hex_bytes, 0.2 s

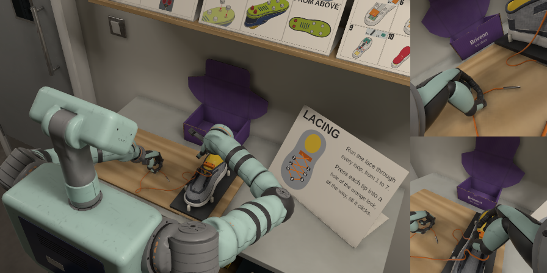R -14 980 1036, -52 85 8, 47 21 86, 3, tips 15 28 90, 15 51 92, 5 36 62. L -176 1138 1115, 27 95 -15, -47 0 -88, 0, tips 15 -33 91, 16 -43 92, 5 -38 53. Base. Camera 1150, 0 65 76, 100 0 0

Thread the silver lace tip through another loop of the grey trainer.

800800800800800800F5B8008008008008008008008008007F87FC80B800800800FFF7F885081B7EA7A382380080082F800800800
